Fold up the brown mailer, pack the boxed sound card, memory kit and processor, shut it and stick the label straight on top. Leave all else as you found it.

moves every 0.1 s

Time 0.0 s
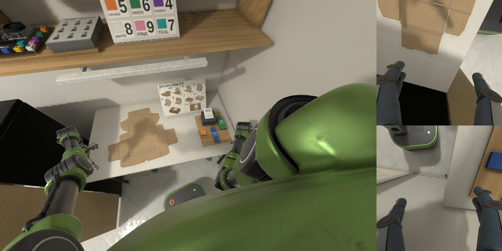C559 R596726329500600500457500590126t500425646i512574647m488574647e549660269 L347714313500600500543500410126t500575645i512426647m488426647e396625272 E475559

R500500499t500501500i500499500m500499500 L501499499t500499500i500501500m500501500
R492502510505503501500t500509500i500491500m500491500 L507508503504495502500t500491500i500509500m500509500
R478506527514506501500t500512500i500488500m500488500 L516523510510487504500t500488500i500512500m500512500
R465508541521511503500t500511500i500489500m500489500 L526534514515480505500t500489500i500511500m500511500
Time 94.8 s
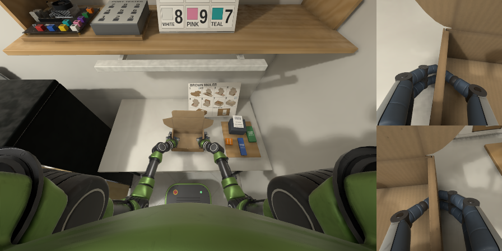C560 R534735355507573568600496495004t500484644i512505644m488505644e559660239 L472735356495572569600504503006t500513643i512491644m488491644e447660239 E500560

R499512501507501498500t500511496i500494498m500493498
R499514501507502498500t500510496i500495498m500494498 L501500500t500493498
Ri500496498m500495498 Li500503500
Rt500509497 Lm500504499
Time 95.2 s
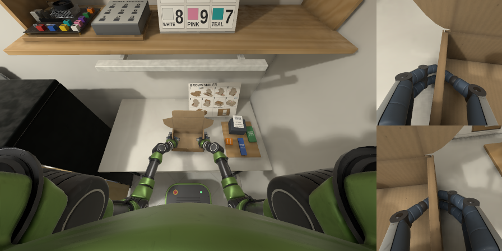C560 R534735356508573568600495494005t500483644i512505644m488505645e560660239 L473735356495571571600504503006t500513644i512490645m488490645e447660239 E500560

R499514501508501498500i500497499m500496498 Li500504499
Rt500509497 Lt500493497m500505498
Lt500492497
Rt500509497m500497499
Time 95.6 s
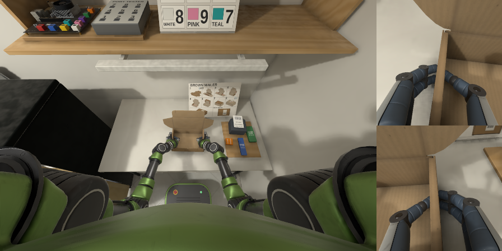C560 R535735356509572569600492496005t500483644i512505644m488504644e560660239 L473734357495570571600504504005t500513644i512490645m488490645e447660239 E500560

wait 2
R499514500 L501501501i500504498
Re501505497 Le499505494
Re502510494 Le499510492
Rt500509497e502515492 Le498514490
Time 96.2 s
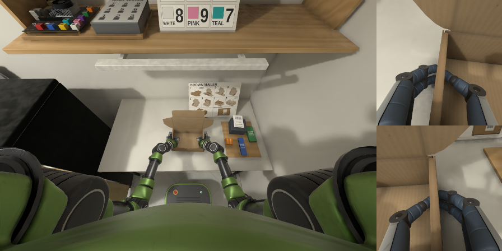C560 R535734356509572569600491496005t500482644i512505644m488504644e560660239 L473733356495570571600504504005t500513644i512491645m488490645e447660238 E500560

Re502515492 Le498515491
L501502501
R498514501e502507495 Le499507494
hold
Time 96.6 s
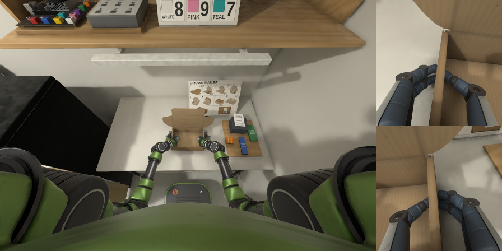C560 R535730356509573568600494494005t500482644i512505644m488504644e560660237 L473729356495570571600504504005t500513644i512490645m488490645e447660237 E500560

hold
hold
hold
R499506501504500499500t500505499i500499500m500498500 L500499500502500500500t500496499i500503499m500503499
R499499500501500500500t500501500i500499500m500499500 L500497500500500500500t500499500i500501500m500501500
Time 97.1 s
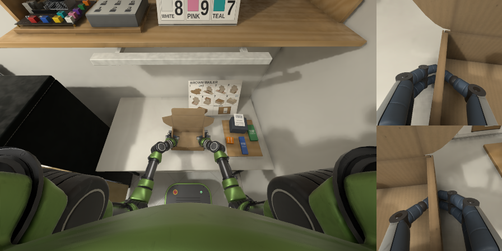C560 R534729356508573567600495494006t500482644i512505644m488505645e560659237 L473728356495570571600504504005t500513644i512490645m488490645e447659236 E500560

R499498501501500500500t500499500i500501500m500501500 L500497500t500501500i500499500m500499500
R500495500t500497500i500503500m500502500 L500495499t500502500i500497500m500497500
R500485496500500500500t500496500i500504500m500504500 L500485495498501499500t500504500i500496500m500496500
R500473491497499502500t500492500i500511500m500511500 L500472491495502499500t500508500i500491500m500491500
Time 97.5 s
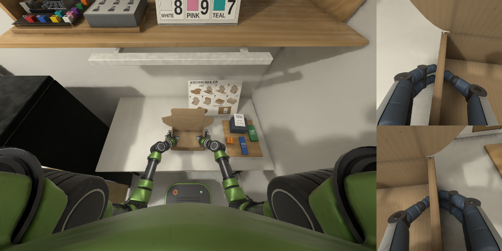C560 R534727354507574567600495494011t500479644i512508645m488507645e560659234 L472726354495571570600504503011t500516645i512488645m488487645e446659233 E500560

R500464488495499503500t500483501i500522501m500522501 L499464488492502498500t500517500i500483501m500483501
R501461488493498503500t500477501i500529502m500529501 L499462488491502498500t500520501i500478501m500478501
R501461488493498502500t500479501i500527502m500527501 L499462488490503498500i500482501
R504463487493498502500t500489500m500518500 L497462489490503498500t500509500m500489500
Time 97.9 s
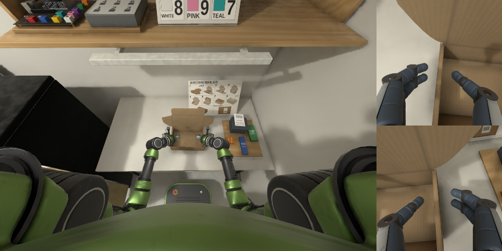C560 R534714351503579561600499497060t500457646i512535647m488534647e560659231 L472713351499578562600501500050t500535645i512467646m488467646e446659231 E500560

R517472479497499499500t500498500i500509500 L485467489488502499500m500495500
R532481471501499495500t500501500m500504500 L471472489486501499500t500502500
R539489469504489486500 L461476489484500500500
R539493474505476478500 L458477489484500500500
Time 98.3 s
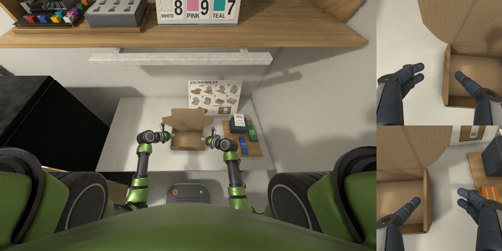C560 R543706342505580560600493501072t500455646i512543647m488543647e558657222 L464702347502587549600500498059t500539645i512463646m488463646e448659233 E500560

R537495483505467473500 L457477490483499501500
R538497489505463472500 L460479491484500501500
R539498495504462472500 L472486494489500501500
R540499500504461473500 L486493497494500501500
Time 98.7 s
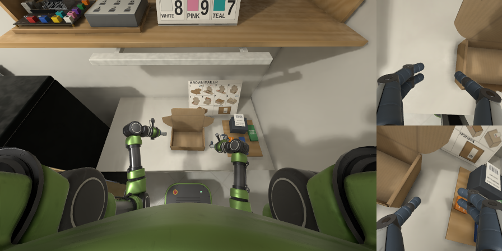C560 R556704337503574567583461539072t500455646i512544647m488543647e554657222 L451695343501594533600500498059t500539645i512463646m488463646e449660242 E500560

R540499504503460474500 L496498498
R540500507502460475500
R540500509501460475500
R540500511500460476500 L500500499
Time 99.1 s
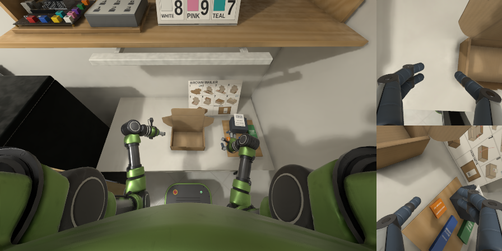C560 R570704340491572569540439568072t500455646i512544647m488543647e553659232 L450695343500595531600500498059t500539645i512463646m488463646e448660243 E500560

R540500512499459477500
R539499512498458478500
R539499512497457481500
R540499512495457483500
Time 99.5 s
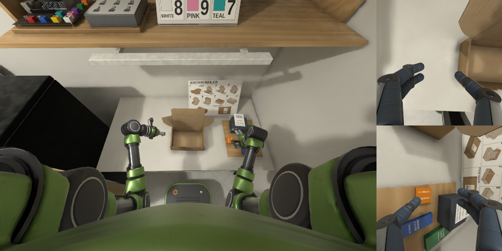C560 R583704343477577560486436576072t500455646i512544647m488543647e558660245 L450695343500595531600500498059t500539645i512463646m488463646e448660243 E500560

R540499512493457485500
R540499512493457485500
R539499512493457484500
R538498512494458483500
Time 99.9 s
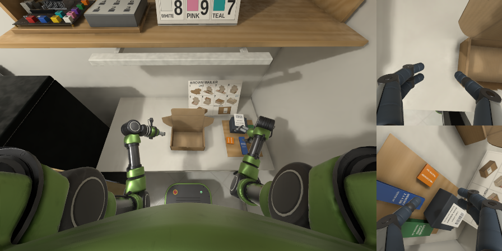C560 R597704347466586538438449559072t500455646i512544647m488543647e566658260 L450695343500595531600500498059t500539645i512463646m488463646e448660243 E500560

R537498512494458482500
R536498511495458481500
R536499511497458481500
R537499511498459481500
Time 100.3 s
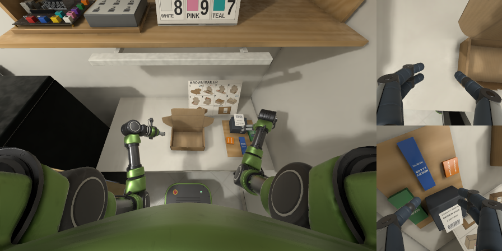C560 R610704351472595515407469521072t500455646i512544647m488543647e571656270 L450695342500595531600500498059t500539645i512463646m488463646e448660243 E500560

R540500512500464482500
R542503513502471484500
R541515511505483487500
R536525509507493490500
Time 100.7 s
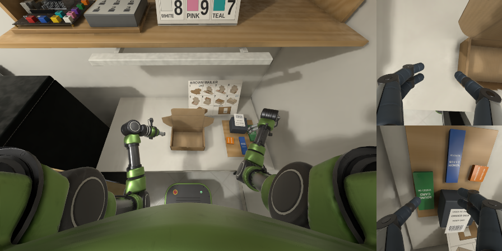C560 R626706355486599508402487484072t500455646i512544647m488543647e574654273 L450695342500595531600500498059t500539645i512463646m488463646e448660243 E500560

R523522505
R510512502
hold
hold
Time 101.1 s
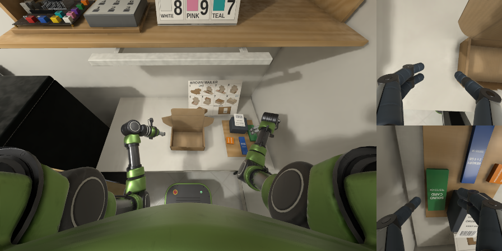C560 R632711357491599512402493483072t500455646i512544647m488543647e575654273 L450695342500595531600500498059t500539645i512463646m488463646e448660243 E500560

hold
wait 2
R500499499
R500498498
hold
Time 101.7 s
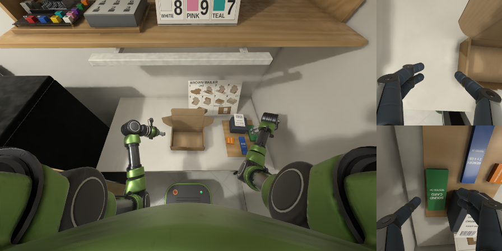C560 R632711357491599512402493483072t500455646i512544647m488543647e575654273 L450695342500595531600500498059t500539645i512463646m488463646e448660243 E500560

hold
hold
R500513499
R500526499
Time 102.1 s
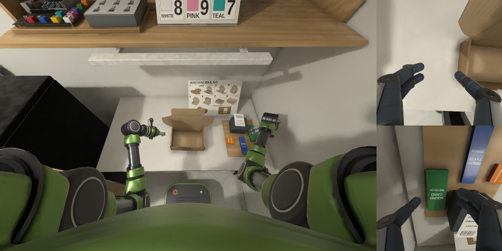C560 R632711357491599512402493483072t500455646i512544647m488543647e575654273 L450695343500595531600500498059t500539645i512463646m488463646e448660243 E500560

R500536499
R499536500
R499532499
R499525499
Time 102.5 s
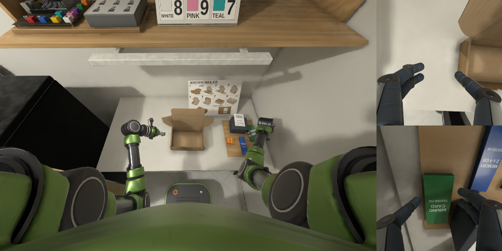C560 R632725357490599512402493483072t500455646i512544647m488543647e575654274 L450695342500595531600500498059t500539645i512463646m488463646e448660243 E500560

R500514499
hold
hold
R499499499
hold
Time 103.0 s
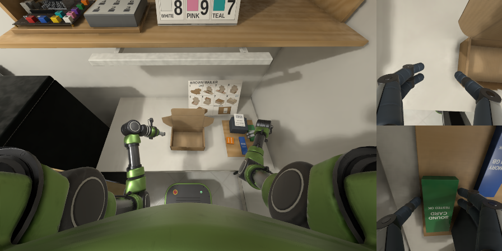C560 R632729357491599512402493483072t500455646i512544647m488543647e576654275 L450695342500595531600500498059t500539645i512463646m488463646e448660243 E500560

Rt500504500i500496500m500496500
Rt500512500i500488500m500488500
Rm500488500
Rt500512500i500488500m500488500
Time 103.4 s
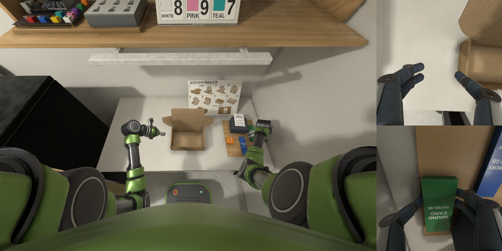C560 R632729357491599512402493483056t500463646i512536647m488534647e576654275 L450695342500595531600500498059t500539645i512463646m488463646e448660243 E500560

Rt500499500i500500499m500488500
Rt500505499i500496499m500498500
Rt500511497i500493498m500495498
Rt500517496i500490498m500493497
R500498499
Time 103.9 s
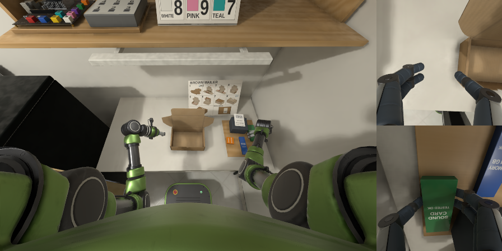C560 R632729357491599512402493483054t500463645i512535647m488533647e576654275 L450695343500595531600500498059t500539645i512463646m488463646e448660243 E500560

R499490499t500515497i500489498m500491498
R499478499
R499459499
R496446499
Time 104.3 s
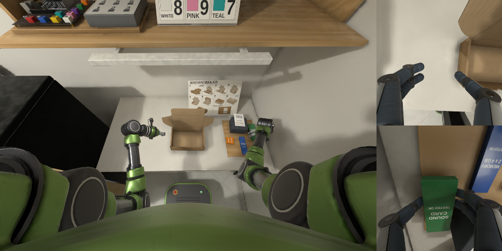C560 R632722357491599512402493483053t500464645i512535646m488533646e575654273 L450695342500595531600500498059t500539645i512463646m488463646e448660243 E500560

R484444495
R469452491
R454467486
R443482483500501500500
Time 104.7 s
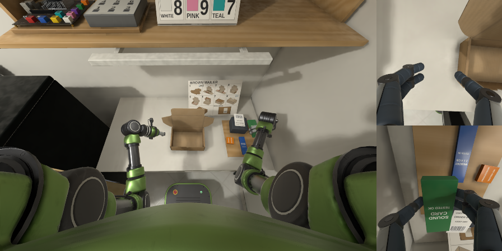C560 R623705355491599513402494483053t500464645i512535646m488533646e570656268 L450695342500595531600500498059t500539645i512463646m488463646e448660243 E500560

R437493481
R436497481
R436499481500501501500
R436500481
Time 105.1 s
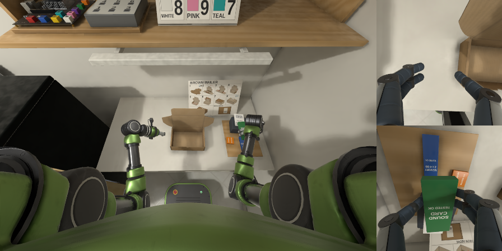C560 R601703348492599513401494484053t500464645i512535646m488533646e562659257 L450695343500595531600500498059t500539645i512463646m488463646e448660243 E500560

R436500481500501501500
R437500481
R436500481500501501500
R436500482500501501500
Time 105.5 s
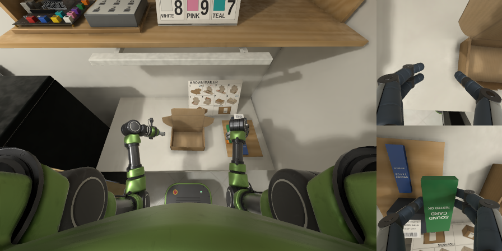C560 R578703342492599513401494485053t500464645i512535646m488533646e558660247 L450695343500595531600500498059t500539645i512463646m488463646e448660243 E500560

R436500483
R436501485499501501500
R435501488
R434502492500501501500
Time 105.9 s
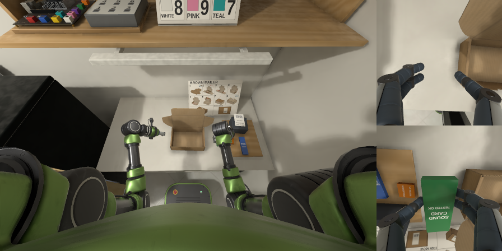C560 R556704337492599513401494487053t500464645i512535646m488533646e559660243 L450695343500595531600500498059t500539645i512463646m488463646e448660243 E500560

R434502497500501501500
R434502500500501501500
R434503503
R434503504
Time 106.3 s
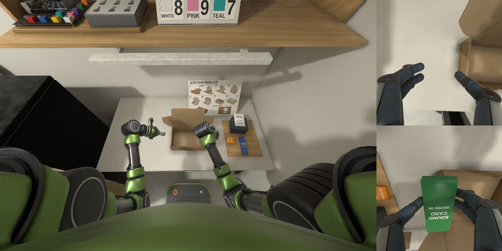C560 R533705337492599513401494488053t500464645i512535646m488533646e556660250 L450695343500595531600500498059t500539645i512463646m488463646e448660243 E500560

R434504505
R437503505
R456502503
R478500501
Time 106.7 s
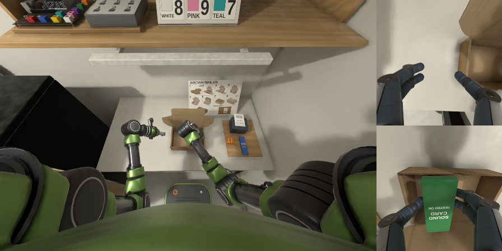C560 R511706338492599513401494488053t500464645i512535646m488533646e549658259 L450695343500595531600500498059t500539645i512463646m488463646e449660243 E500560

hold
hold
hold
R501499499500501500500
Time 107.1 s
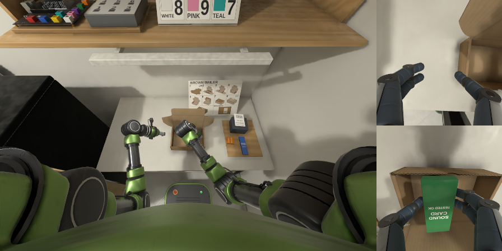C560 R510706339491599513401493488053t500464645i512535646m488533646e548658260 L450695343500595531600500498059t500539645i512463646m488463646e448660243 E500560

hold
R500505502
R501516508500501500500
R502527509
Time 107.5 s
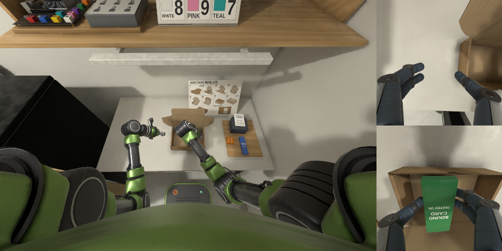C560 R510708340492599513401493489053t500464645i512535646m488533646e548658261 L450695343500595531600500498059t500539645i512463646m488463646e449660243 E500560

R502535506
R501537502
R501537500
R501534499
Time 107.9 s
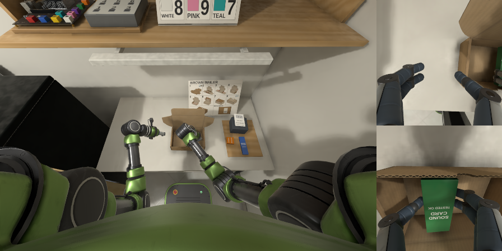C560 R510721341492599513401493490053t500464645i512535646m488533646e547658262 L450695343500595531600500498059t500539645i512463646m488463646e449660243 E500560

R501529499
R501521499
hold
hold
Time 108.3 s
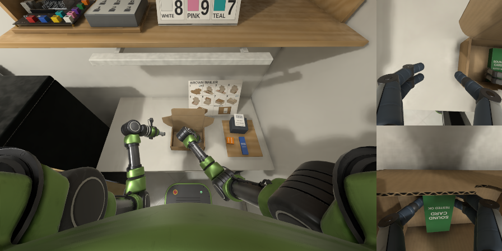C560 R510730341492599513401493490053t500464645i512535646m488533646e546658263 L450695343500595531600500498059t500539645i512463646m488463646e449660243 E500560

R500500498
hold
hold
hold
hold
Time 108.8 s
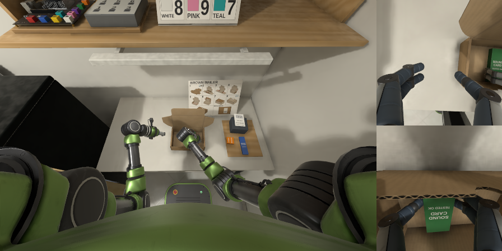C560 R510730341492599513401493490053t500464645i512535646m488533646e546658263 L450695343500595531600500498059t500539645i512463646m488463646e449660243 E500560

R502500499
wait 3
Rt500510499i500491499m500492499
Rt500503500i500497500m500497500
Rt500499500i500501500m500501500
Rt500498500i500502500m500502500
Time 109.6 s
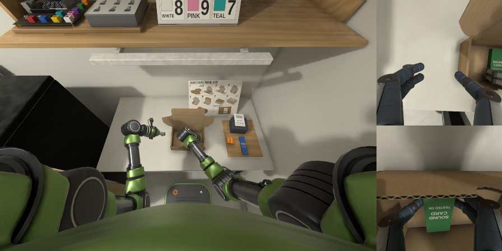C560 R511730341492599513401493490055t500463645i512537647m488534647e547658263 L450695343500595531600500498059t500539645i512463646m488463646e449660243 E500560

Rt500497500i500503500m500503500
Rt500496500i500504500m500504500
Rt500493500i500505500m500506500
Rt500493501i500503500
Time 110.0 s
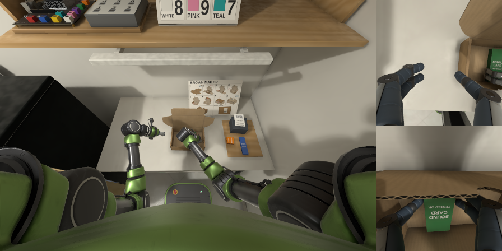C560 R511730341492599513401493490065t500459645i512542647m488540647e546658263 L450695343500595531600500498059t500539645i512463646m488463646e449660243 E500560

Rt500493501
hold
R501498499t500496500
R501484498
R500468498
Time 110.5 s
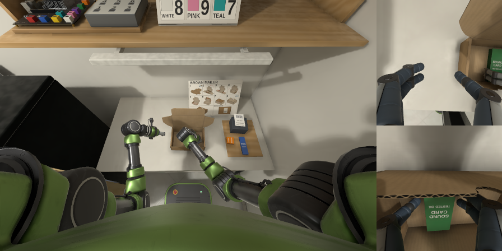C560 R511728341492599513401493490071t500454645i512542647m488541647e547658262 L450695343500595531600500498059t500539645i512463646m488463646e449660243 E500560

R500456497t500502500
R500452496t500503500
R500452496t500503500
R503455496
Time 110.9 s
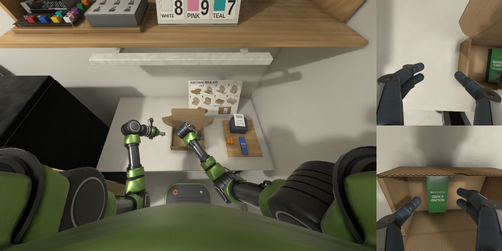C560 R511714340492599513401493490069t500455645i512542647m488541647e548658260 L450695343500595531600500498059t500539645i512463646m488463646e449660243 E500560

R516469496
R532484495
R544495494
R546497495501503501500
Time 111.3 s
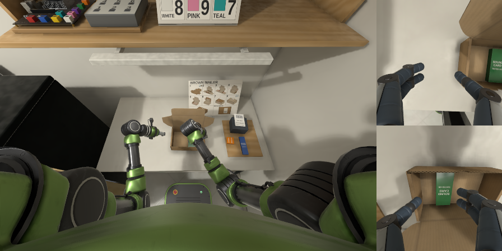C560 R519704339492599513401493490068t500456645i512542647m488541647e552659257 L450695343500595531600500498059t500539645i512463646m488463646e449660243 E500560

R539493504506513507500
R531488515511526515500
R527484522514535519500
R528482525515539520500
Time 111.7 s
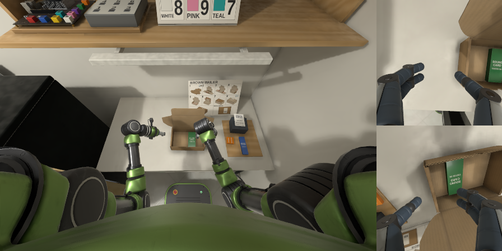C560 R530702342484596523402482508068t500456645i512542647m488541647e556660252 L450695343500595531600500498059t500539645i512463646m488463646e448660243 E500560

R531481524514540520500
R535482522513541520500
R539483519511542519500
R542485517510542518500
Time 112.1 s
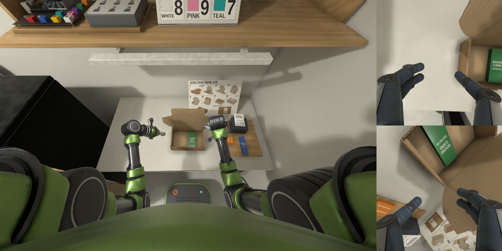C560 R541695351479585548424455547068t500456645i512542647m488541647e557660250 L450695343500595531600500498059t500539645i512463646m488463646e448660243 E500560

R544488514508542518500
R547491511507543518500
R549495507505543518500
R550498503503543518500
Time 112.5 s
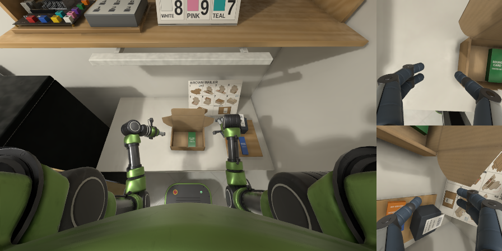C560 R560691357493575566475435572068t500456645i512542647m488541647e558660250 L450695343500595531600500498059t500539645i512463646m488463646e448660243 E500560

R551501499501543518500
R551505495500544517500
R550509490498544517500
R549512486496543518500
